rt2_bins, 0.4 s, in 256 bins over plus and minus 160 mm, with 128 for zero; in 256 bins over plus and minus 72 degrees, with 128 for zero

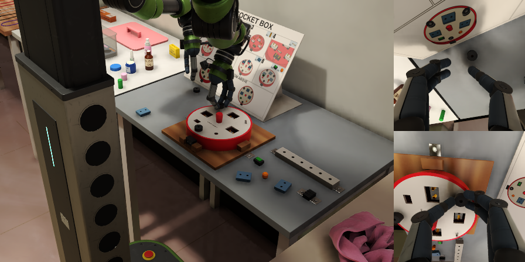R 411 57 72, 1 -1 -100, 98 18 0, 14, tips 0 -15 144, 12 16 146, -12 17 146. L 486 296 67, 4 6 -100, -48 -87 -7, 32, tips 0 25 145, 12 -24 147, -12 -24 146. Base. Camera -493 -922 836, 53 65 -55, 77 -63 1

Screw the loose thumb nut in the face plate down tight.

0 128 129 128 128 128 46 255 128 128 128 128 128 128 128 128 128 128 128 128 128 128 128 190 128 128 128 128 128 128 128 128 128 128 128 128
